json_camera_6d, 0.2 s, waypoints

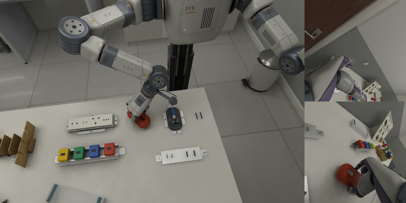R -60 63 835, -10 42 90, -71 61 -36, 36, tips 15 12 125, 16 83 126, 7 44 64, -10 41 57, -21 40 52. L 391 -92 381, -97 23 -11, -25 -95 17, 96, tips 15 12 123, 21 -106 124, 4 -106 125, -13 -107 122, -28 -104 102. Camera 768, -5 -55 -84
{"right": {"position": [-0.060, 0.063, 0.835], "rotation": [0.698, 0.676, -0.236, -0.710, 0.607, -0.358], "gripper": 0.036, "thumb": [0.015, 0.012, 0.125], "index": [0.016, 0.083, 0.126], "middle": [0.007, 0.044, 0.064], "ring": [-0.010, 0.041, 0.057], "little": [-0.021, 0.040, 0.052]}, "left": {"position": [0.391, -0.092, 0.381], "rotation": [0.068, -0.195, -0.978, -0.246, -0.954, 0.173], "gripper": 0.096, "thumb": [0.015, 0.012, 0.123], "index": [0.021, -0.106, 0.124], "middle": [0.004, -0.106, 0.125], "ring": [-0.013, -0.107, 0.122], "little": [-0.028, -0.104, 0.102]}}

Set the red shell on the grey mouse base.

{"right": {"position": [-0.045, 0.052, 0.817], "rotation": [0.647, 0.716, -0.260, -0.757, 0.565, -0.328], "gripper": 0.021, "thumb": [0.017, 0.025, 0.124], "index": [0.016, 0.069, 0.125], "middle": [0.007, 0.045, 0.063], "ring": [-0.011, 0.042, 0.056], "little": [-0.021, 0.040, 0.052]}, "left": {"position": [0.392, -0.092, 0.381], "rotation": [0.068, -0.195, -0.978, -0.246, -0.954, 0.173], "gripper": 0.096, "thumb": [0.015, 0.012, 0.123], "index": [0.021, -0.106, 0.124], "middle": [0.004, -0.106, 0.125], "ring": [-0.013, -0.107, 0.122], "little": [-0.028, -0.104, 0.102]}}
